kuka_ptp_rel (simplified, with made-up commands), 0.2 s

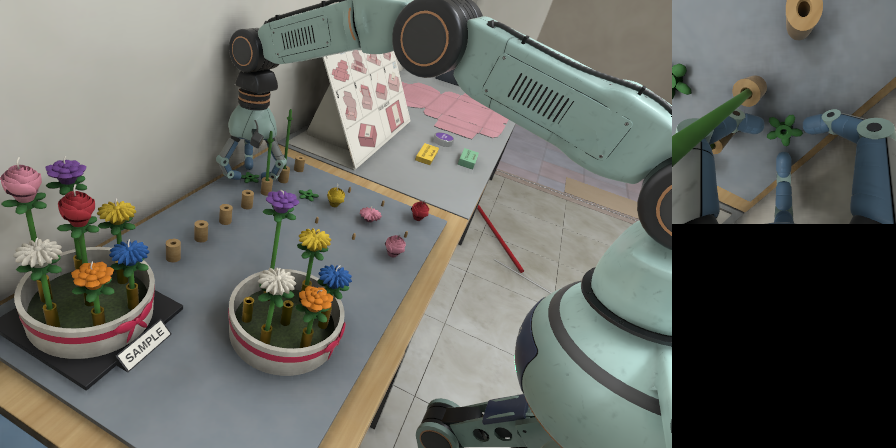R joints 9 64 43 3 68 -19, 640 -105 17, -6 3 -100, 99 14 -6, 47, tips 0 -32 133, 27 15 132, -27 16 132. Torso joints 249. Base. Camera 186 638 512, 26 -79 -55, -89 -42 18

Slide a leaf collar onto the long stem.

PTP_REL {A1 0.02, A2 0.63, A3 -0.26, A4 0.02, A5 -0.36, A6 -0.05}
GRIP(42.5)
SET_thumb({thumb_x 0.0, thumb_y 4.1, thumb_z 0.0})
SET_index({index_x -4.3, index_y -2.1, index_z -0.1})
SET_middle({middle_x 4.1, middle_y -2.7, middle_z -0.2})
